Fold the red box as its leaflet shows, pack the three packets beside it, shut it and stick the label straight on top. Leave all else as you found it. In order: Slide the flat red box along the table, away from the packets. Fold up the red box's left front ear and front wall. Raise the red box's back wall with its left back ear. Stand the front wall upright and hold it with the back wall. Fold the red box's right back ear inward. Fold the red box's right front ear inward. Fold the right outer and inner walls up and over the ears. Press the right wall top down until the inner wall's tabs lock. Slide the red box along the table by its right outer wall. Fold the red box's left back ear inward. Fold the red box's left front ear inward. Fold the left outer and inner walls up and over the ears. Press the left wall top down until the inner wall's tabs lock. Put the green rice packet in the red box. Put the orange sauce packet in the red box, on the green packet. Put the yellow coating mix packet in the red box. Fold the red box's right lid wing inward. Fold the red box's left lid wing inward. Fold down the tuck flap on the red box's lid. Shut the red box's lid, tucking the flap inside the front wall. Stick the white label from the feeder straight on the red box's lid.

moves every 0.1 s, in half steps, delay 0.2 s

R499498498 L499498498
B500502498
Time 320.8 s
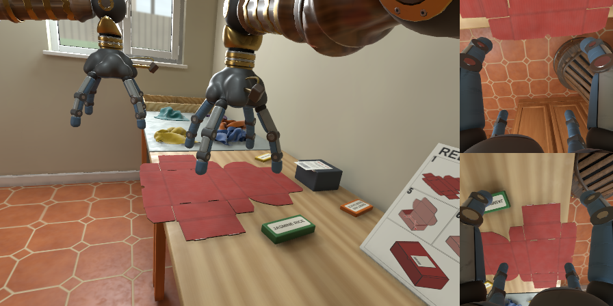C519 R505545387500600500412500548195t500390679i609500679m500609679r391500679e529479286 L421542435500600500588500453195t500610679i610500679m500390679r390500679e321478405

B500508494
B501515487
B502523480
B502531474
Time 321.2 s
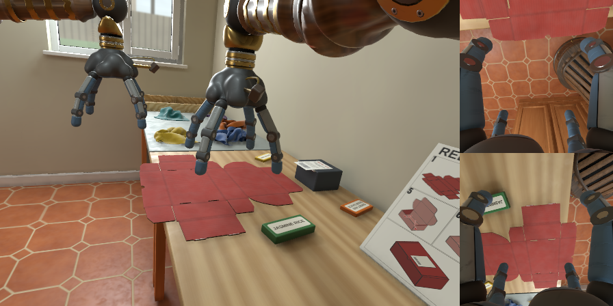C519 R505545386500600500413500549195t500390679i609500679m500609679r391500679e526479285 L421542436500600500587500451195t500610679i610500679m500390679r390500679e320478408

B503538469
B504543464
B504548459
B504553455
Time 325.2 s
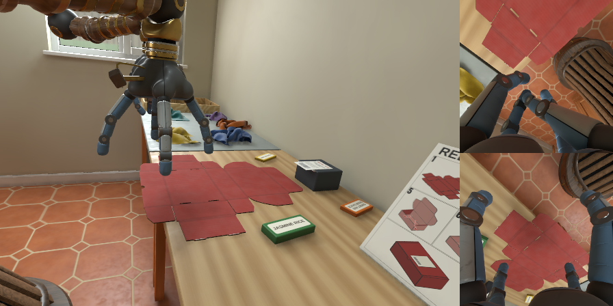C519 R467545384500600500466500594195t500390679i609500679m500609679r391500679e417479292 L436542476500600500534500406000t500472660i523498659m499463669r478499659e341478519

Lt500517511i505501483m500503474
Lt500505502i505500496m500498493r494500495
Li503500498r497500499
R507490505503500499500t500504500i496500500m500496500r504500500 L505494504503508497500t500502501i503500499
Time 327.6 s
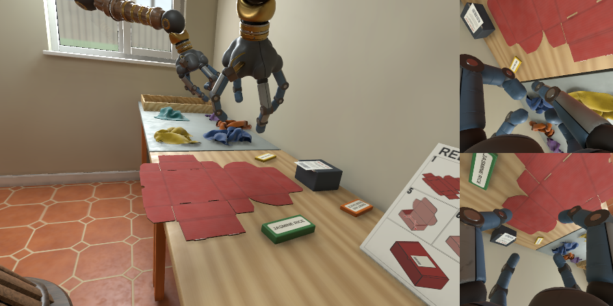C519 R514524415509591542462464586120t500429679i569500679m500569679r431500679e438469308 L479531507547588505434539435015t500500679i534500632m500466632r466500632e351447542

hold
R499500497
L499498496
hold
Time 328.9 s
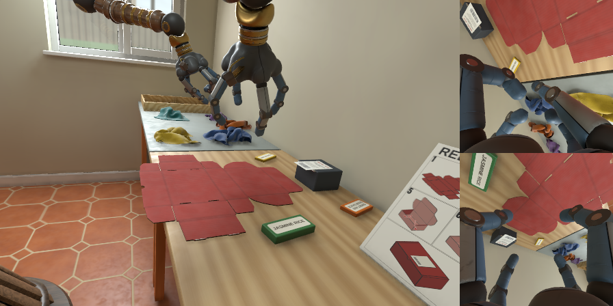C519 R515529414509591541463464586119t500430679i569500679m500569679r431500679e438474308 L480536506547588505434539435015t500500679i534500632m500466632r466500632e352452541

R498548499e502540507 L498546499e506546496
R498540499e504538506 L498540499e505542498
R497536497e505538504 L499536497e507540498
R497536497e505538504 L497538497e507540498
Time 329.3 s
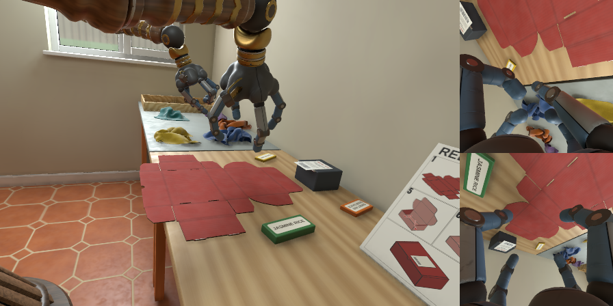C519 R515540414509591541463464586119t500430679i569500679m500569679r431500679e437484309 L480546507547588505434539435015t500500679i534500632m500466632r466500632e352462541

R498540499e504538506 L496540499e505542498
R498540499e504538506 L498540499e505542498
R498540499e504538506 L498540499e508542496
R498538499e504538506 L499538497e507540498
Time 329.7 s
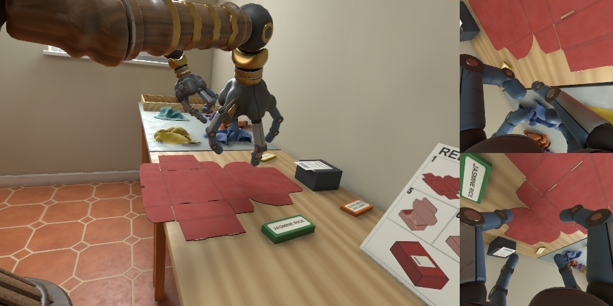C519 R515548414509591541463464586119t500430679i569500679m500569679r431500679e437493308 L480554506547588505434539435015t500500679i534500632m500466632r466500632e352472541

R498538499e504538506 L499536497e507540498
R499538497e505538504 L498538499e505540498
R499538497e505538504 L498538499e505540498
R498538499e504538506 L498540499e505542498
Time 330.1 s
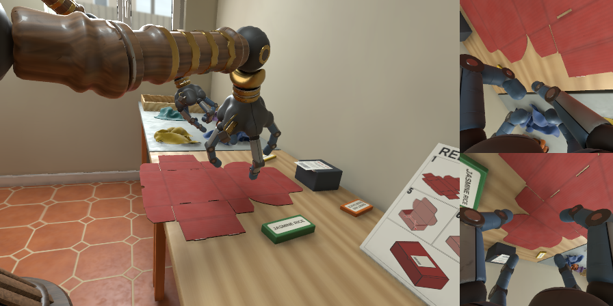C519 R515558414509591541463464586119t500431679i569500679m500569679r431500679e437502309 L480565506547588505434539435015t500500679i534500632m500466632r466500632e352481541

R498538499e504538506 L499538497e505542498
R498538499e505538504 L499536497e505540498
R499538497e505538504 L498538499e507540498
R499538497e505538504 L498538499e504540499
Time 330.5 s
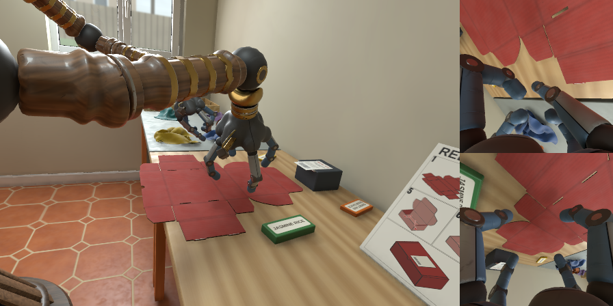C519 R515566414509591541463464586119t500430679i569500679m500569679r431500679e437511309 L480573506547588505434539435015t500500679i534500632m500466632r466500632e352490541

R498532499e505536504 L498532499e506536500
R496522499e508528503 L498520499e506528502
R498510499e505514504 L498510499
hold
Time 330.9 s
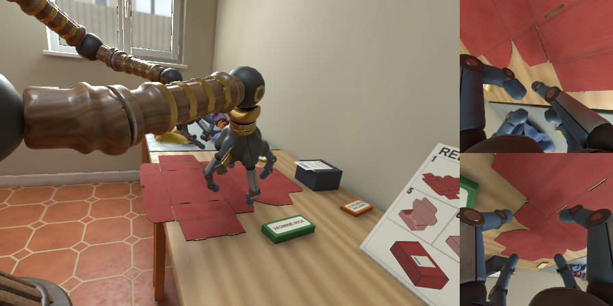C519 R515574414509591541463464586119t500431679i569500679m500569679r431500679e438519308 L480581506547588505434539435015t500500679i534500632m500466632r466500632e352498541

hold
R497500497
hold
L499498497
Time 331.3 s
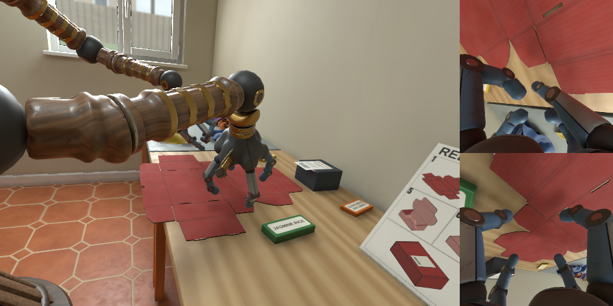C519 R515575414509591541463464586119t500431679i569500679m500569679r431500679e438520308 L480581506547588505434539435015t500500679i534500632m500466632r466500632e352498541

R496512499 L496512499
R490536499 L494536498500502500500
R488546498500502500500 L494546498
R490540499 L494538498e501516490
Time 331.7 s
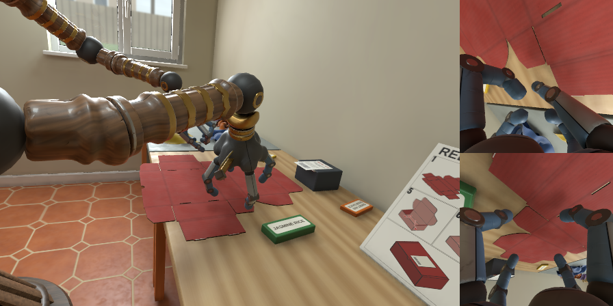C519 R514580414508591541463464586119t500431679i569500679m500569679r430500679e436521309 L479587506546588505434538436015t500500679i534500632m500466632r466500632e351500540

R492528497 L494526498e505510493
R496518499 L496518499e505508493
R496514501 L498512499
Rt500496501 L499510502t500504502
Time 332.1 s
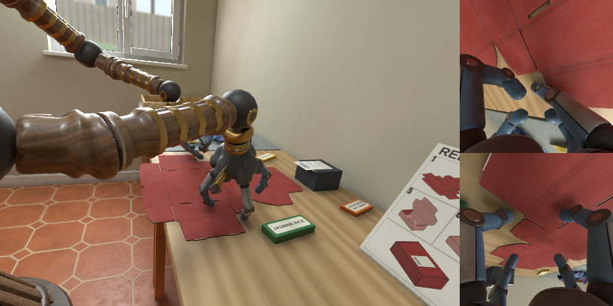C519 R513585414510591541463465586116t500433678i569500679m500569679r430500679e434524309 L478591506547588505434539436011t500497677i534500632m500466632r466500632e351503539

L499508502t500506503
Rt500494502 Lt500507504
Lt500509505
R487508500t500493502 L492504499
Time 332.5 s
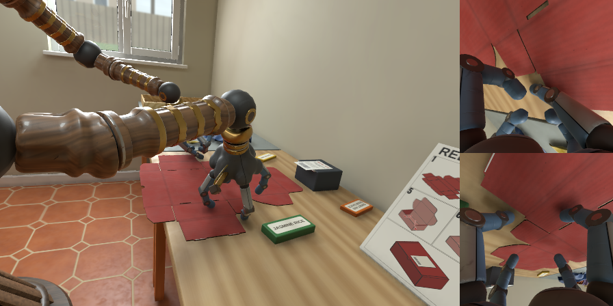C519 R513585414510591540463467587115t500434678i569500679m500569679r430500679e435523309 L478592506547588505434539436010t500495676i534500632m500466632r466500632e351503539

R476506496t500492501 L479500495t500511506
R461504490t500491501 L464498487t500512506
R450504486 L455498482t500512506
R447504481 L452500481t500512506e468504506
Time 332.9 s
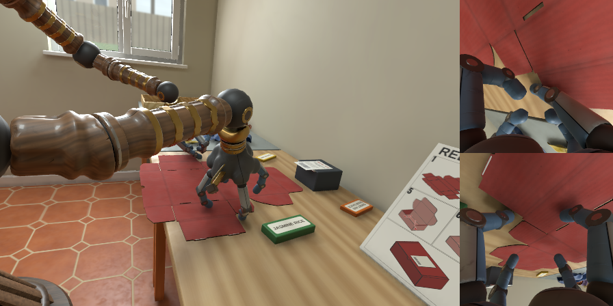C519 R509585413510591540462467586118t500432679i569500679m500569679r430500679e432526307 L475591505547588505434539436011t500497677i534500632m500466632r466500632e347504539

R447506481t500493500 L451502483e468504506
R449508482503502503500e462522480 L454504481499502502500e469506504
R449508482t500495500 L454506481e469506504
R455506484 L457504483t500510505e473504503
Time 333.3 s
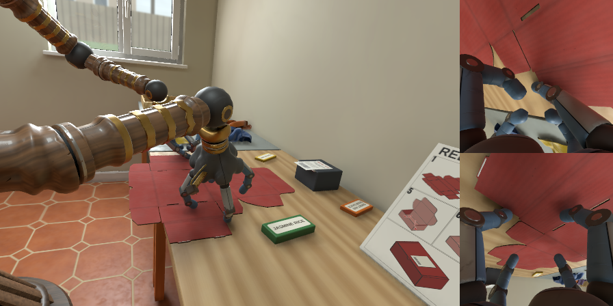C519 R499584409511591540462466586121t500429679i569500679m500569679r430500679e423531302 L465591501547588505434539436014t500500678i534500632m500466632r466500632e339505541

R465506490 L467504486
R477506494t500497501 L479504493
R489508496502502505500 L491506497
Rt500498501
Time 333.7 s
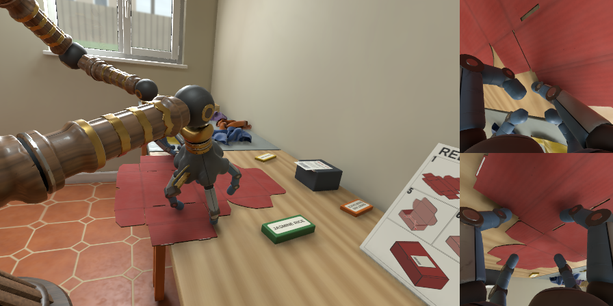C519 R492584406511591540462466586121t500428679i569500679m500569679r430500679e417534299 L458591499547588504433539437014t500500678i534500632m500466632r466500632e334506541

Rt500497500 Lt500510506
Rt500497500 L496504499
R496498501 L499494497t500511506
R500484500 L501474498t500512506
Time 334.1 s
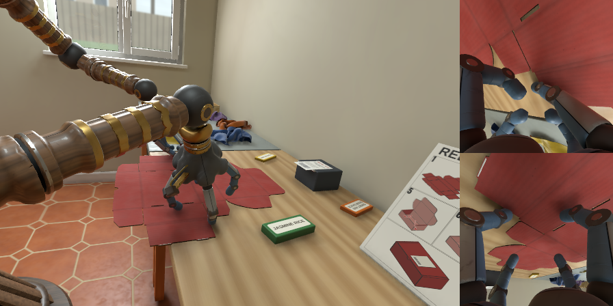C519 R492584406511591540463467587120t500429679i569500679m500569679r430500679e417534299 L458591499547588504433539436014t500499679i534500632m500466632r466500632e334506541

R502474501503504503500t500499500 L496464494500506500500t500512505
R496474505499508504500t500502500 L481468487503514499500t500502501
R486482510496510505500t500503500 L462480480504522499500t500492496e488466521
R480492514494514504500t500503500 L447490475506530500500t500489495
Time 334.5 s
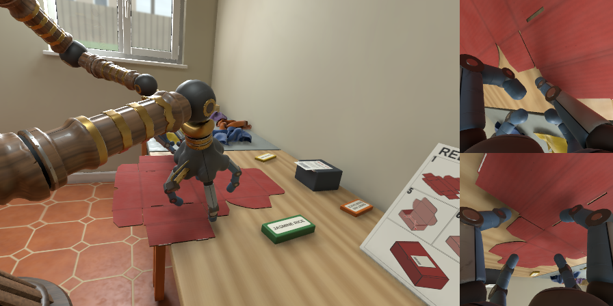C519 R492581407510591540466466588122t500427679i569500679m500569679r430500679e418533300 L457585497547588503430539440026t500511684i534500632m500466632r466500632e333503543

R470502524489522507500 L430496465510542501500t500492496
R456506533486532510500 L408498455512556502500t500496498e471436534
R442506543481540512500 L395496448512562502500e476422538
R431508552477546517500 L390496446515564501500e485418535
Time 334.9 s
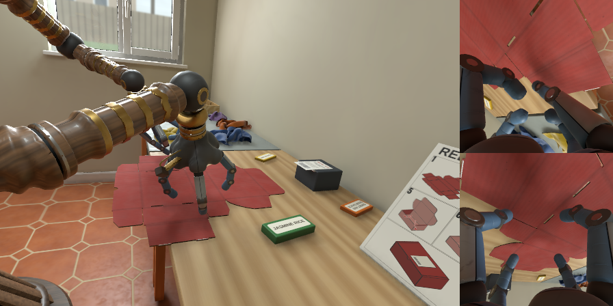C519 R485580412511595531484471594119t500430679i569500679m500569679r430500679e419534306 L442584490547588495415543468015t500501679i534500632m500466632r466500632e326492550

R429508556475550517500 L390498444515564501500e498418531
R433508553475550517500 L393502443512562502500
R440510544478544514500 L401516439509550503500
R452510534483536511500 L412538437505530504500
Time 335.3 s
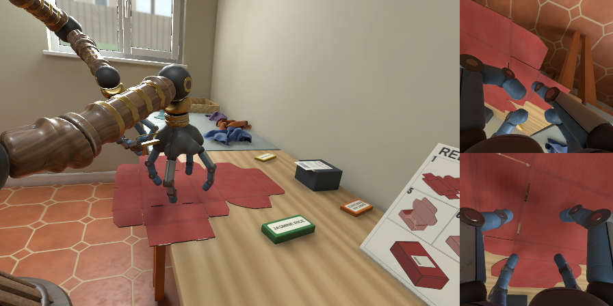C519 R470582423506599510523489597119t500430679i569500679m500569679r430500679e423536324 L418583477541589483412544516014t500500679i534500632m500466632r466500632e322476556

R467514522491524507500 L431548444501514503500
R481522510496512505500 L452542456
R493528502 L473534469
R499532497500500500500 L493532478
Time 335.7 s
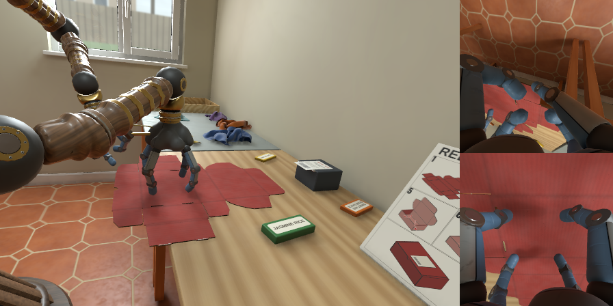C519 R463586428500600500542500591119t500430679i569500679m500569679r430500679e423537334 L402592466538590480414543529014t500500679i534500632m500466632r466500632e317484554

R501530498e501500498 L508530488
R499524497 L519528494
R499528497 L520522498
L513510500502500501500
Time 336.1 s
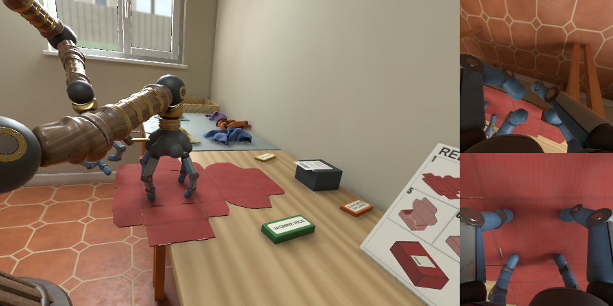C519 R463590429500600501542499591119t500430679i570500678m500569679r431500678e423537334 L403599463538590480414542529014t500500679i534500632m500466632r466500632e319491551

Rm499501500
Rm499502500r499501501
Ri500501501
Rm499502501
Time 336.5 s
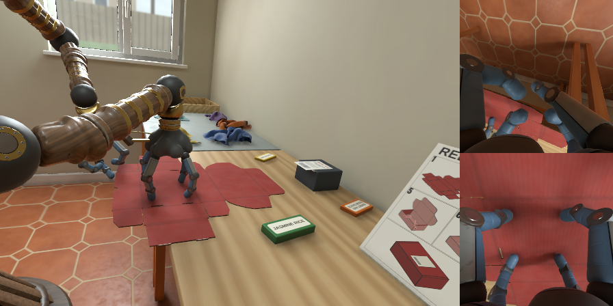C519 R463590429500600500542500591119t500430679i570499678m500569678r431499678e423537334 L405601463537591480414542530014t500500679i534500632m500466632r466500632e321492551

Rr499502501
Ri500502502 L500496500
Rm499503501r499502502
L501498498
hold
Ri499502502m498503501r498502502
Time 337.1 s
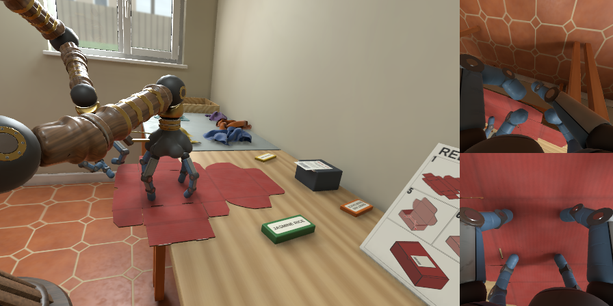C519 R463590429500600500542500591119t500430679i570500678m501569678r431500678e423537334 L405600463537591480414542530014t500500679i534500632m500466632r466500632e321491551

L503500499
L518500504
Rm498504501 L533500508
L533496508e533488503
L526492505e528484506
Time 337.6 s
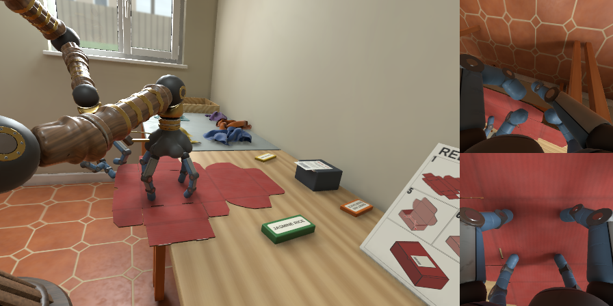C519 R463590429500600501542499591119t500430679i570500678m500569679r431499678e423537334 L408601464537591480414542530014t500500679i534500632m500466632r466500632e324491551

Rr498503502 L516484503
Rr497503502 L504474501
L501460498
L502450494
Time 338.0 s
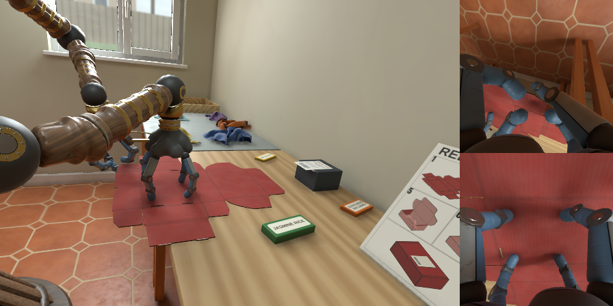C519 R463590429500600501542499591120t500430679i570500679m500570679r431500679e423537334 L412596465537591480414542530015t500500679i534500632m500466632r466500632e328487552

Ri499503502 L506448483
L511450470
L515460459
L517474451t500499499
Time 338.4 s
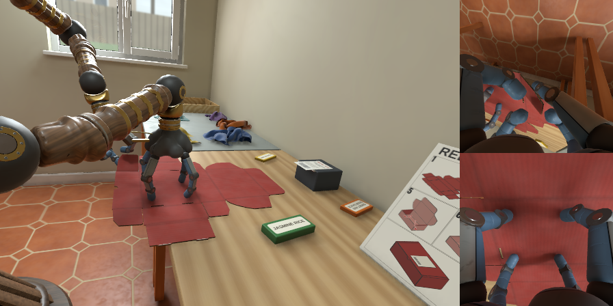C519 R463590429500600501542499591120t500430679i570500679m500570679r431499679e423537334 L413585461537591480414542530016t500501680i534500632m500466632r466500632e330483553

L520490443e545530482
Rm499502500r496504502 L521506442e547538476
L521524448t500498498
L516538455
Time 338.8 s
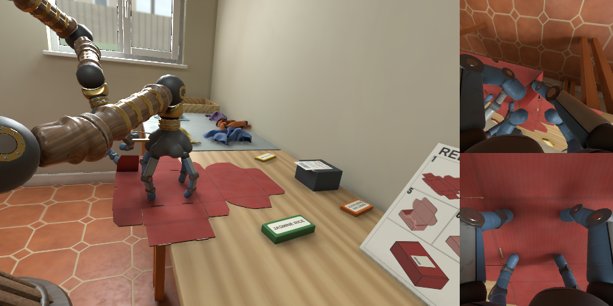C519 R463590429500600501542499591121t500430679i570500679m500571679r431500679e423537334 L418584449537591480414542530015t500500679i534500632m500466632r466500632e339489549

L507528473
Rm499501500 L499508491t500498499
L477498494
Rm499500500 L457496491
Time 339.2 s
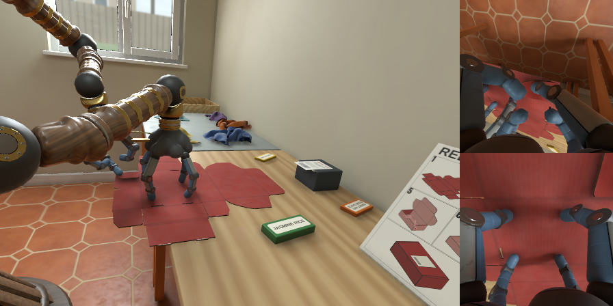C519 R463590428500600500542499591121t500430679i570500679m500571679r431500679e423537334 L419589445537591480414542530013t500498677i534500632m500466632r466500632e343496545

Rr495504502 L457498489
L469504491t500503503
L480516497
Rm500499500 L491528501
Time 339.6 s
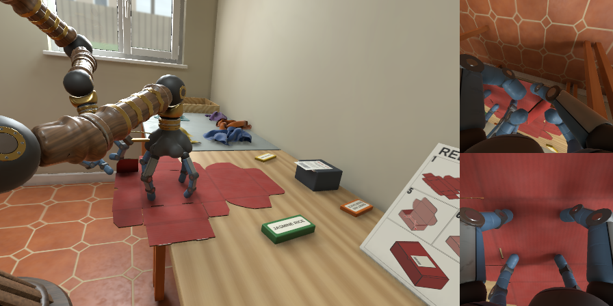C519 R462590429500600500542500591121t500430679i570500679m499571679r431500679e423537334 L411589443538591480414542530012t500498677i534500632m500466632r466500632e337498545

L497536503t500501500
L501540504
L505536504
Rm500498500 L511528506
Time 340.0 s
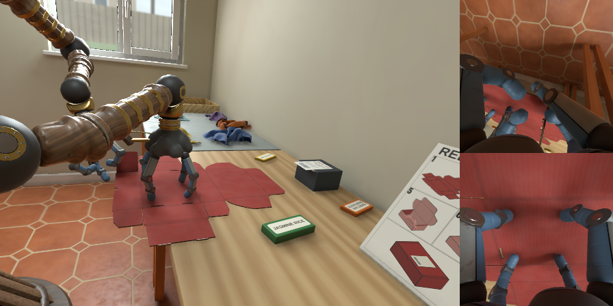C519 R463590429500600500542500591121t500430679i570500679m500571679r431500679e423537334 L409597444537591480414542530015t500500679i534500632m500466632r466500632e335501544

L516516508
Ri500503502 L523506508
Rr494504501 L525502507
Rm500498500 L523498506e520488503
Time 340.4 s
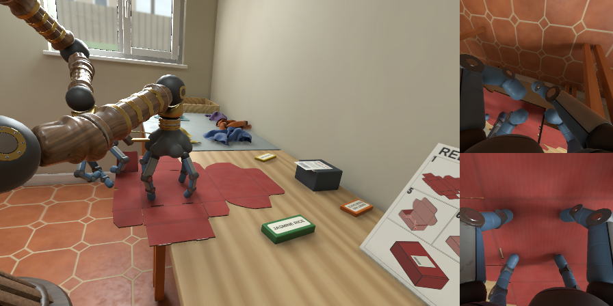C519 R463590429500600500542500591121t500430679i570500679m500571679r431500679e423537334 L413601446537591480414542530015t500500679i534500632m500466632r466500632e336502543

L520488505
Rm501497500 L512482502
L506472500
L504462501
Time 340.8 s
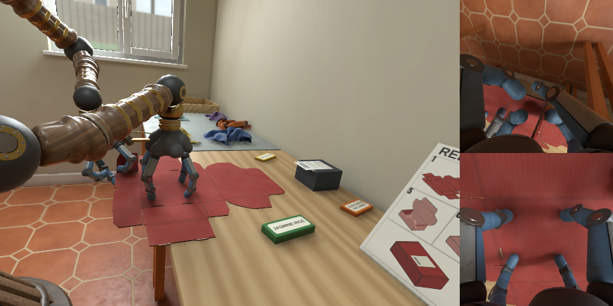C519 R463590429500600501542500591120t500430679i570500679m500570679r431500678e423537334 L417598447537591480414542530015t500500679i534500632m500466632r466500632e340499544

L508452503
L516446503t500498499
L527446507t500496498
Rr493504502 L536452513e530460513
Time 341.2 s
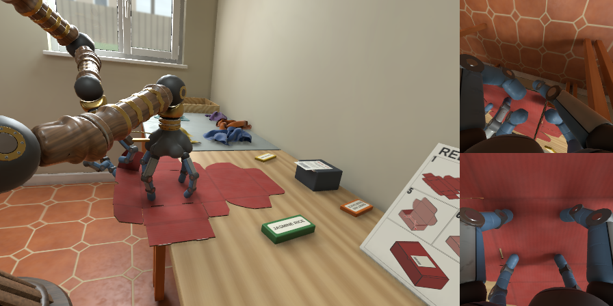C519 R463590429500600501542500591120t500430679i570500679m500570679r431500678e423537334 L418589448537591480414542530019t500504681i534500632m500466632r466500632e341494547

L543458515t500494497e532460511
L546466514t500493496e531464509
L533480509t500492496
L511492504t500491495
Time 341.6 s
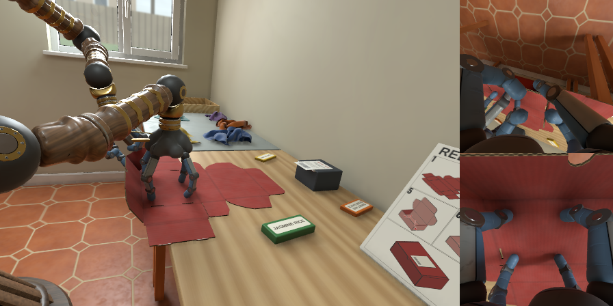C519 R463590429500600500542500591119t500430679i570500679m500569679r430500679e423537334 L426580451537591480414542530019t500505681i534500632m500466632r466500632e347486549

Ri500504501 L478492501t500490495
L453488500t500489494
L442488501
L442488501
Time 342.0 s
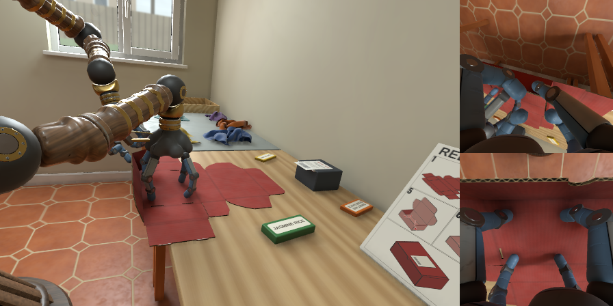C519 R463590429500600500542500591119t500430679i570500679m500569679r431500679e423537334 L421578451537591480414542530012t500497677i534500632m500466632r466500632e344485550

L442490501
L446492498t500504502
Rr492504502 L467494497t500506503
L488498498t500506503
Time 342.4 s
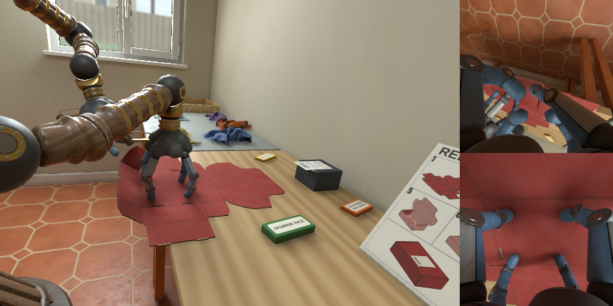C519 R462590429500600500542499591119t500430679i570500679m500569679r431500679e423537334 L410576452538590480414542530009t500494675i534500632m500466632r466500632e333485552

Le505492504
Rm500499500
hold
hold
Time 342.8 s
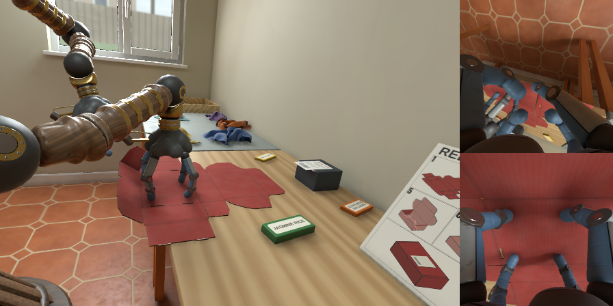C519 R462590429500600500542500591119t500430679i570500678m500569679r430500679e423537334 L408575452537591480414542530015t500500678i534500632m500466632r466500632e333484553

hold
hold
Ri501504502 L501502498
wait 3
Li494500502r506500502
hold
Li505500506r494500506
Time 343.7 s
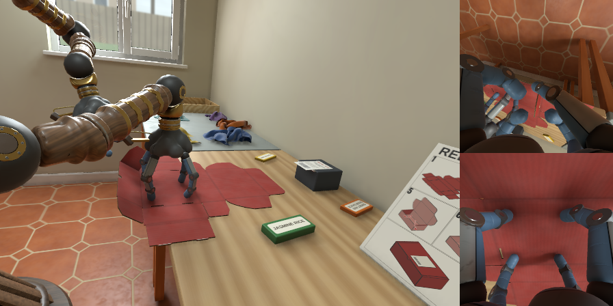C519 R462590429500600500542500591119t500430679i570500679m500569679r430500679e423537334 L408576452537591480414542530015t500500678i534500632m500466632r466500632e333484553

Rr491504502 Li508500506r492500507
Li508500506
Rm501500500 Li506500505r493500506
Li504500505r495500505
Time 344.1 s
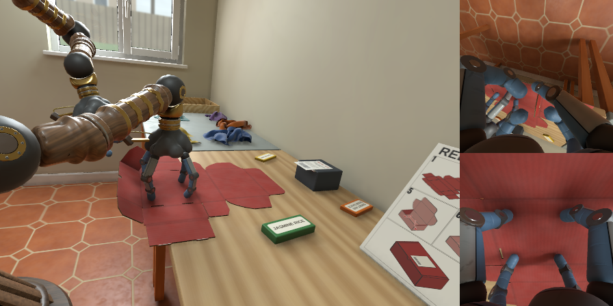C519 R462590429500600500542500591119t500430679i570500679m500569679r430500679e423537334 L408576452537591480414542530015t500500678i537500638m500466632r463500639e333484553

Li504500505r495500505
Ri501503503 Li503500504r497500504
Li502500504r497500504
Li502500504r497500504
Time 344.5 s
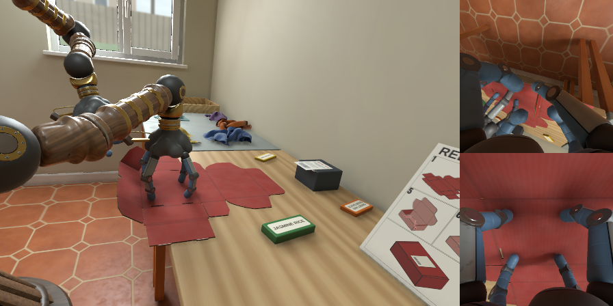C519 R462590429500600500542500591119t500430679i570500679m500570679r430500679e423537334 L408576452537591480414542530015t500500678i542500644m500466632r458500645e333484553

Rm499500500 Li502500504r497500504
Ri502503502 L501498503500502500500i502500504r498500504
L503486533497514503500i502500504r498500504e470460519
Ri502503501 L505474563492526504500i502500504r498500504e449422531
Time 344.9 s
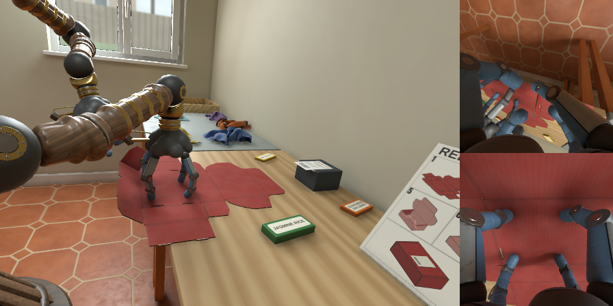C519 R462590429500600500542500591119t500430679i569500679m500570679r430500679e423537334 L408575452537591480414542530015t500500678i545500650m500466632r454500650e333484553

L504468578490530503500i503500504r497500504e451402531
Ri502503501 L506470579490530503500i503500504r497500504e467396527
L511472570490526505500i503500504r497500504e497392520
L519474562489522502500i503500504r497500504e515398512
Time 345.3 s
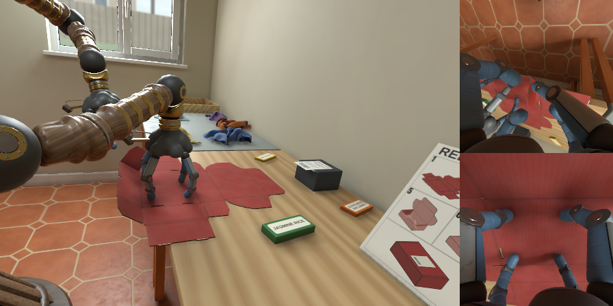C519 R462590429500600500542500591119t500430679i569500679m500570679r430500679e423537334 L409570465531590469420542543015t500500678i547500654m500466632r451500655e323465559

L527480556487518500500i503500504r497500504e500440506
L538486554484512498500i503500504r497500504e475508500
Ri502503502r490504501 L547490548477508498500i503500504r496500503e457562495
L556494545473506497500i504500503r496500503e465586490
